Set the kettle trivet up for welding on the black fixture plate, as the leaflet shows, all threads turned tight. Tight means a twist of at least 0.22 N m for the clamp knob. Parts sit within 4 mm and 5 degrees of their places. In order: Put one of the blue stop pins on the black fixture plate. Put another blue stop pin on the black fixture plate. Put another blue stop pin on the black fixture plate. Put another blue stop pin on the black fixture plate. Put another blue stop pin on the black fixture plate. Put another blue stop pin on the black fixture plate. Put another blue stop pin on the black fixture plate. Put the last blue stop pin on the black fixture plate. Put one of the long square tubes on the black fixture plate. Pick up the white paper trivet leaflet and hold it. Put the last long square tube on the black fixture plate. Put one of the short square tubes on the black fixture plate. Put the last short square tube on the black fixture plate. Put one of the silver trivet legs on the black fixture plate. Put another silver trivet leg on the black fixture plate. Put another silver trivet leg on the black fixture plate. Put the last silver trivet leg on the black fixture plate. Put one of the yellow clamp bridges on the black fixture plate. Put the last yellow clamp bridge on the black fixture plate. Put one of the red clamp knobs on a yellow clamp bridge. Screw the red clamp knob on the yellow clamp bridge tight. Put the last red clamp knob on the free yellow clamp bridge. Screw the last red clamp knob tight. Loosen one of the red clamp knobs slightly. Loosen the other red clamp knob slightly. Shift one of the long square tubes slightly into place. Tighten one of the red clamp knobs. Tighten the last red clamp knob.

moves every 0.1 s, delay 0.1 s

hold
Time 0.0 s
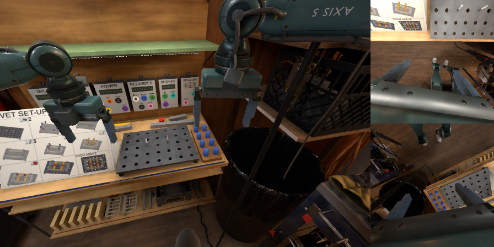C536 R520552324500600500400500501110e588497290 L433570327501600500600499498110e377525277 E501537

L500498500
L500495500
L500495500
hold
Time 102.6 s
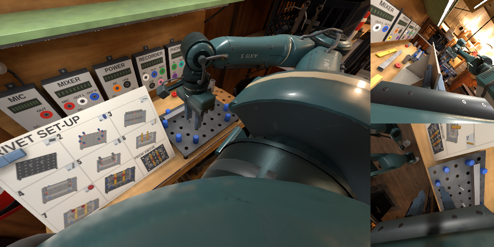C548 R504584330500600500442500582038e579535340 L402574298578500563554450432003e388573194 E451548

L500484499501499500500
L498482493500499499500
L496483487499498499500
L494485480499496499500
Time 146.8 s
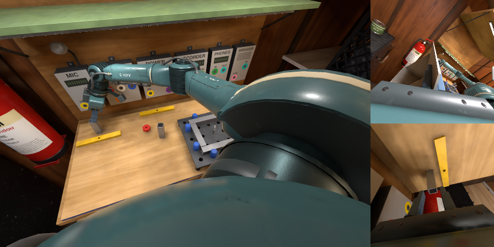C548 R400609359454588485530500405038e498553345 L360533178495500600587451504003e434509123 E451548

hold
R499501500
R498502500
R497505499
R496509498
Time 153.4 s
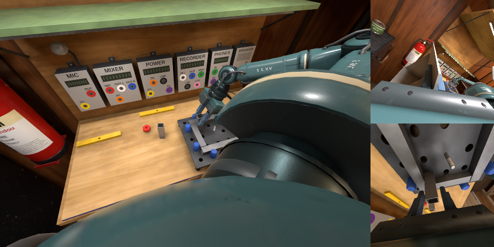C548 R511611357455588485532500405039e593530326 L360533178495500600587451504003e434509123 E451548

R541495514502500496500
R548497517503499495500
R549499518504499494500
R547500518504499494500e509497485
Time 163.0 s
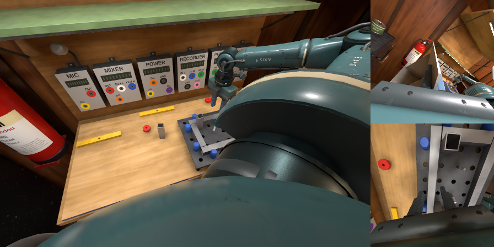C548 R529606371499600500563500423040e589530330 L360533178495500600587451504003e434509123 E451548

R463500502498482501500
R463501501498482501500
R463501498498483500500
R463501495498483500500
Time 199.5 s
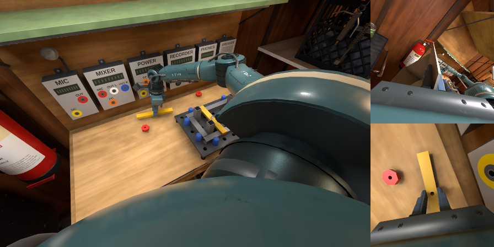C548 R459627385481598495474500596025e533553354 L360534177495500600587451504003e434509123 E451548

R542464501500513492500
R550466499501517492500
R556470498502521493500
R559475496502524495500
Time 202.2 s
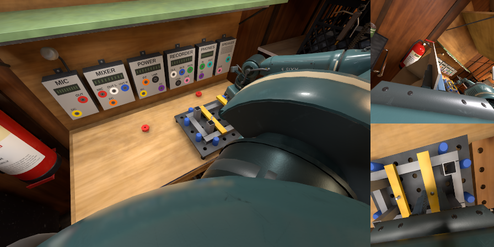C548 R549610377490598518588500548025e601529313 L360533177495500600587451504003e434509123 E451548

R500507500
R500508500
R500510500
R500510499
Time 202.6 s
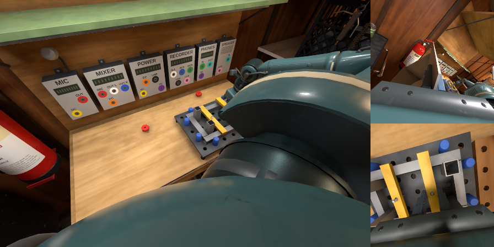C548 R549614377490598518588500548025e600530315 L360533177495500600587451504003e434509123 E451548

R500507499
R500503500
R500500500
hold
hold
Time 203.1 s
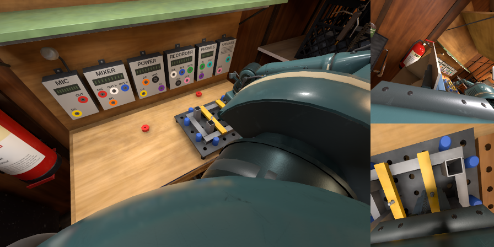C548 R549617377491598518588500548025e600530316 L360534177495500600587451504003e434509123 E451548

R500501500500500500513
hold
hold
hold
R500499500
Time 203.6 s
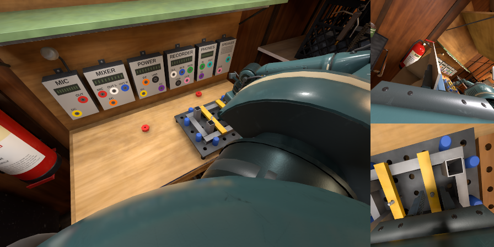C548 R549617377491598518588500548038e600530316 L360534178495500600587451504003e434509123 E451548

R500496499
R496489503500496499500
R489480510501490497500
R478475513501483495500
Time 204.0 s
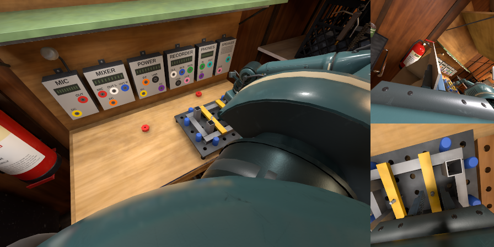C548 R548613378491598518585498552038e599530317 L360534178495500600587451504003e434509123 E451548

R469475510501478494500
R460478505500474494511
R453481500498471494500
R448485495498468494500
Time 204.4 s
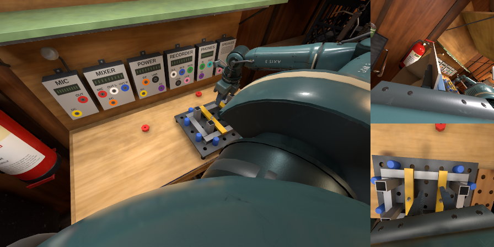C548 R533603381494599515561492579047e592532328 L360534178495500600587451504003e434509123 E451548

R445490492498466494500
R443496489497465495500
R442502487497464496500
R442508486497464496500e456509530
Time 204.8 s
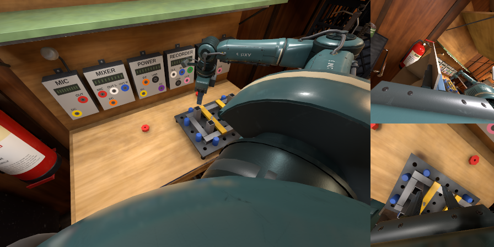C548 R508599377496600508512492599049e576537342 L360534178495500600587451504003e434509123 E451548

R443514485498464496500
R443518486499464497500
R445523485498465498500
R448525485498466499500
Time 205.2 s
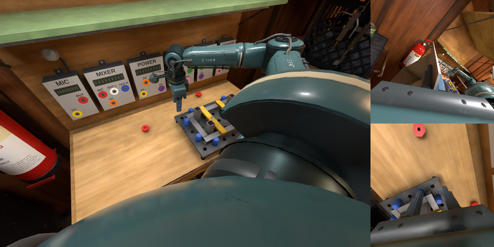C548 R485605371498600504464495593049e559541351 L360534178495500600587451504003e434509123 E451548

R450526485499467499500e450511509
R454526486499470499500
R459524488499474500500
R466522490499478500500
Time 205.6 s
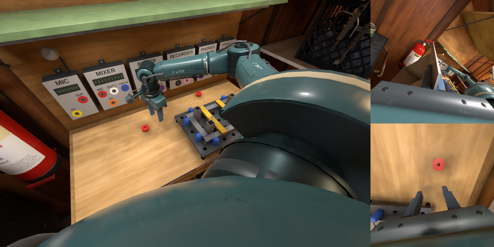C548 R463616365499600501424499565049e537546355 L360534178495500600587451504003e434509123 E451548

R472518492500482500500
R482512494500488500500
R493505497
hold
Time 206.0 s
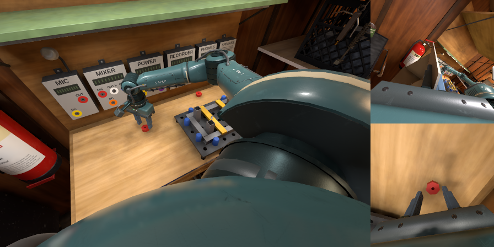C548 R451624361500600500409500541049e524551354 L360534178495500600587451504003e434509123 E451548

hold
hold
hold
R500501500
R500503501
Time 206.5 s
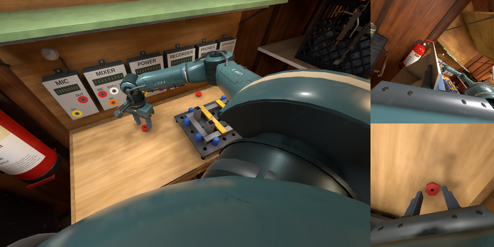C548 R451624361500600500409500541049e524551354 L360534177495500600587451504003e434509123 E451548

R500506500
R500508500
R501510500
R501511500
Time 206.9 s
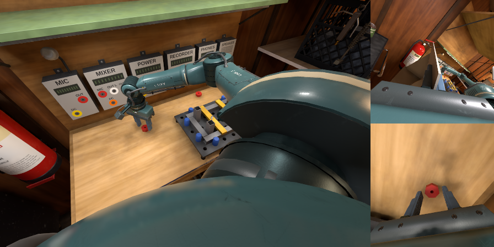C548 R451628361500600500409500541049e523553353 L360534178495500600587451504003e434509123 E451548

R500508500
R500504500500500500460
R500502500500500500460
R500501500500500500460
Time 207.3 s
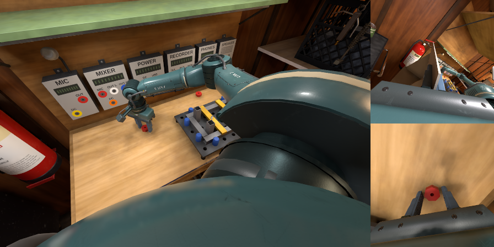C548 R450630361500600500409500541037e523554353 L360534178495500600587451504003e434509123 E451548

R500500500500500500463
R501499500
R501492500
R503485500500499500500
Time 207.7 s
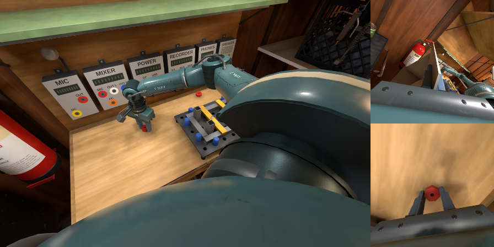C548 R451630361500600500409500541036e523554353 L360534178495500600587451504003e434509123 E451548

R515480497500495500500
R531479493499491500500
R545478491499486500500
R553477490499483499500
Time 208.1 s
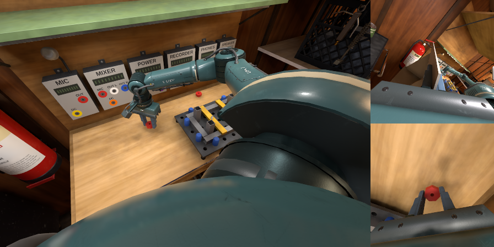C548 R463620358500600500404500528036e537548355 L360534177495500600587451504003e434509123 E451548

R557478489499480499500
R559480490498478499500
R561482493499477499500
R561484496499476499500
